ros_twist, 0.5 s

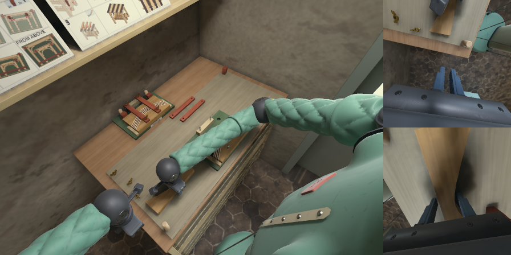R 520 108 30, 0 -1 -100, 98 19 0, 48. L 462 307 185, 0 0 -100, -99 -15 0, 13. Base. Camera 199 224 914, 48 -36 -80, -66 -75 -5

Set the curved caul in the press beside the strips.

right_twist: {linear: {x: -0.001, y: -0.001, z: 0.000}, angular: {x: 0.01, y: 0.00, z: 0.00}}
right_gripper: {position: 0.008}
left_twist: {linear: {x: -0.001, y: -0.001, z: -0.001}, angular: {x: 0.00, y: 0.00, z: 0.00}}
left_gripper: {position: 0.038}
cmd_vel: {linear: {x: 0.000, y: 0.000}, angular: {z: 0.000}}
